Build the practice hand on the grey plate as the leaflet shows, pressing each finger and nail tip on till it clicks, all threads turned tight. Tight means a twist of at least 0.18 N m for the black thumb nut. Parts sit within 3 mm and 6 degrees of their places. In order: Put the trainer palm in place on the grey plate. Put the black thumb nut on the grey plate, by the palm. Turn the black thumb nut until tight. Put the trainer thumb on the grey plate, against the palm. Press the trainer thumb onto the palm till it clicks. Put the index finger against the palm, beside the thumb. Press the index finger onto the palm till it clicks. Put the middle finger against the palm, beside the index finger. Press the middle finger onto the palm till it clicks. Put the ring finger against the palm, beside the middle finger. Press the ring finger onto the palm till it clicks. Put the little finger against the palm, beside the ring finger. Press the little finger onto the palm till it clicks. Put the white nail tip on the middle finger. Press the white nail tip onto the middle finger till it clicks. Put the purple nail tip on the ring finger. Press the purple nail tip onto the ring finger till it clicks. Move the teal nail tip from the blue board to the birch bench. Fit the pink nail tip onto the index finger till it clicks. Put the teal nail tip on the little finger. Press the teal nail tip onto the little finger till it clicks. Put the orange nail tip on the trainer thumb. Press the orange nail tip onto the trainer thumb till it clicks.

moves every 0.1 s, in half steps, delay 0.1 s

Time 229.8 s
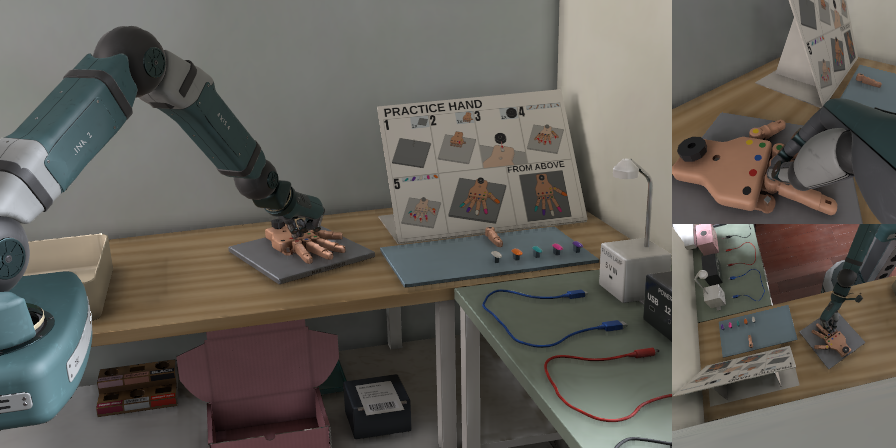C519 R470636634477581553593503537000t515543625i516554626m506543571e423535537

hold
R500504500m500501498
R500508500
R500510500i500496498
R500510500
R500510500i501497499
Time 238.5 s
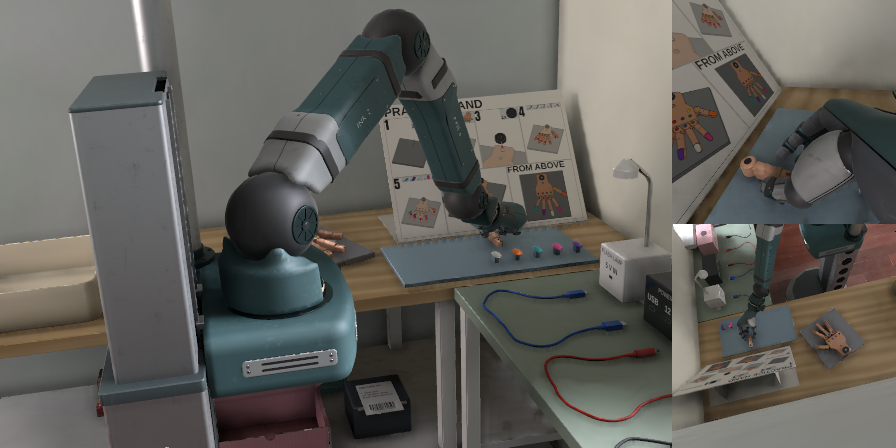C519 R569642634489568572599500515013t515527624i515568626m507544574e517537549

R500512498
hold
hold
hold
Rt500504500i500494500
hold
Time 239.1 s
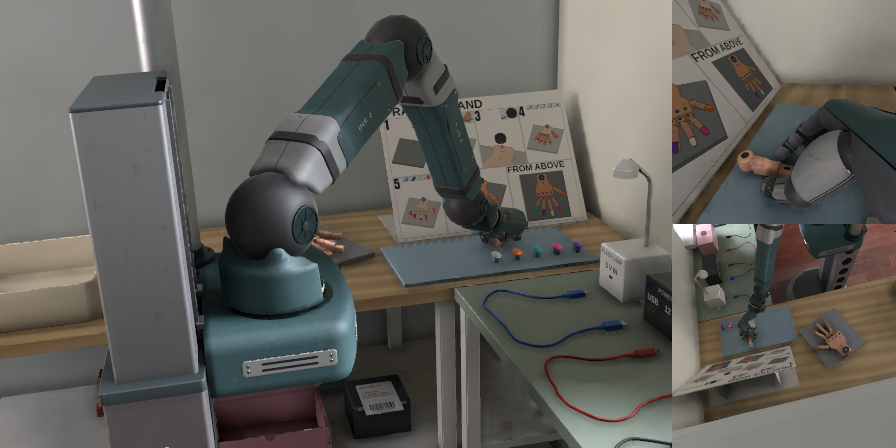C519 R569644634489568572599500515012t515528624i515567626m507544574e518538549

Rt500504500i500493499
Rt500504500i501493500
hold
Rt500501500i500498500
Rt500504499i500495498
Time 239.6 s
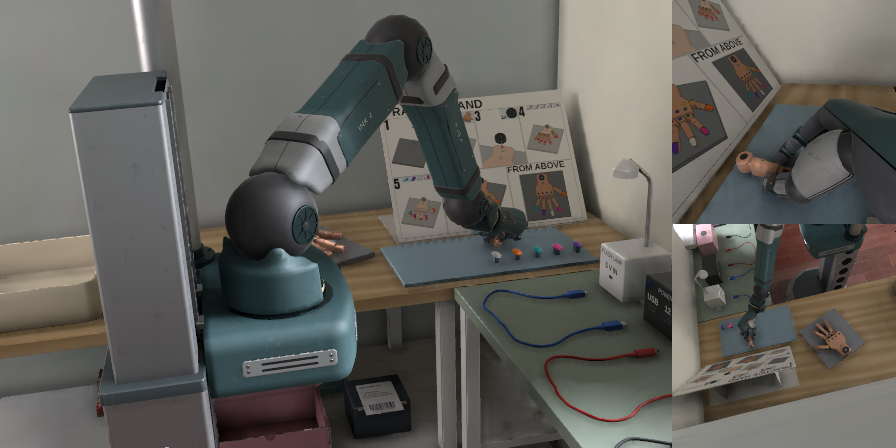C519 R569644634489568572599500515005t515532625i516559627m507544574e518538549

Rt501509497i502490496m500500497
Rt501513496i502486495
Ri502487495m500500497
Rt501513496i502487495m500500497
Ri502486495m500500497
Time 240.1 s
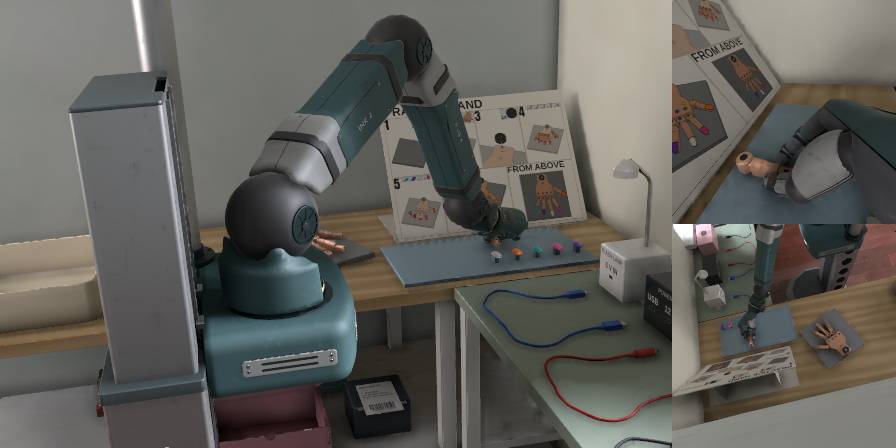C519 R569644634489568572599500515003t515533624i516557625m507544570e518538549

Rm500500497
hold
Rm500500497
R500488500
R500468498
R506442499500500500500m500500497
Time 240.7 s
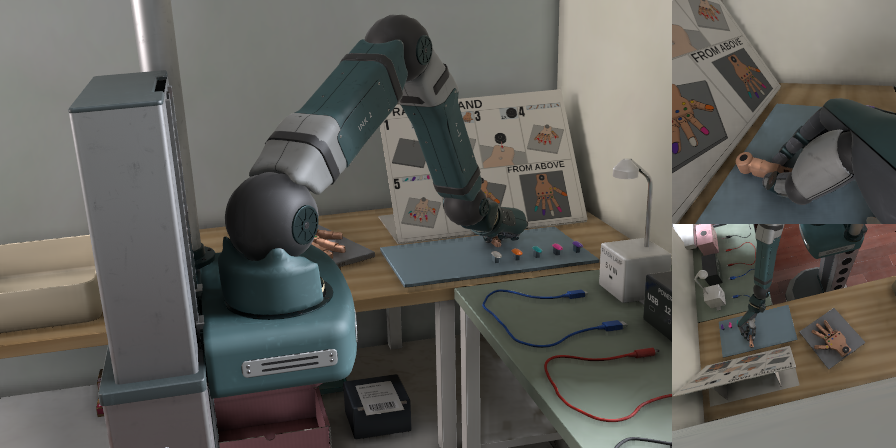C519 R569643634489568572599500515003t515533624i516557626m507544566e517536548

R518420502498500498500
R537418511494500497500
R560432517489498493500
R566454516489498493500
R553472511492500495500
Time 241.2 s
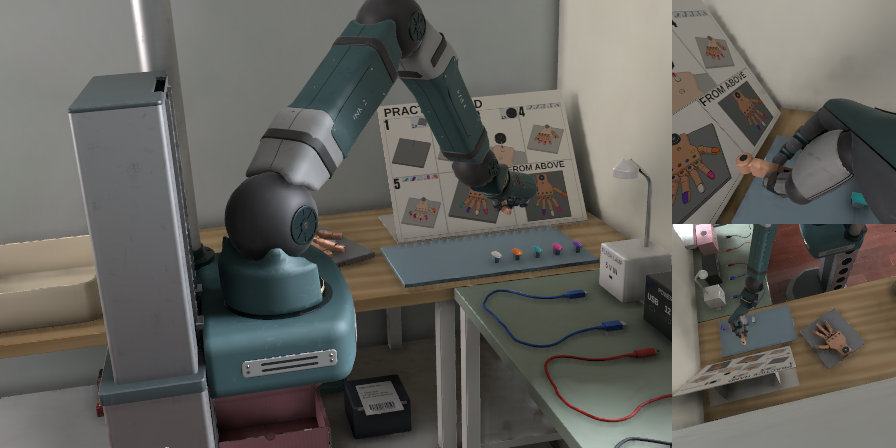C519 R578625636491572569599498516003t515533624i516557626m507544563e516529543

R531484505496500496500
R514492501
hold
hold
hold
